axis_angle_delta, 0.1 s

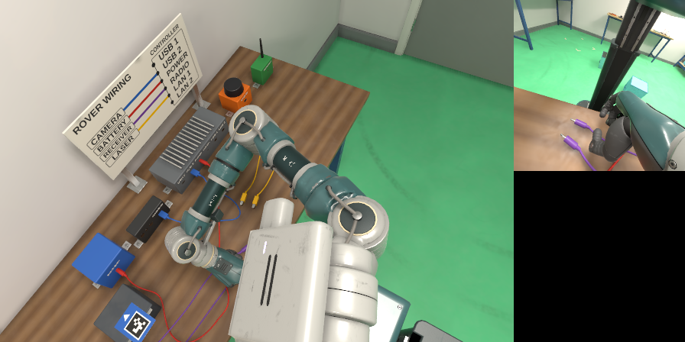R 288 -61 865, -4 -33 -94, -99 15 -1, 12, tips 17 28 106, 17 67 108, 7 43 74, -10 40 66, -21 39 59. Base. Camera 66 55 1804, 32 -35 -88, -85 -52 -11

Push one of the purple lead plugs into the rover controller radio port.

position: -0.3 0.3 -0.1; rotation: 0.41 0.26 -0.88 1.2; gripper: 1.2; thumb: 0.0 0.0 0.0; index: -0.1 0.0 0.0; middle: 0.0 0.0 -0.1; little: 0.0 0.0 -0.1
base: 0.0 0.0 0.0
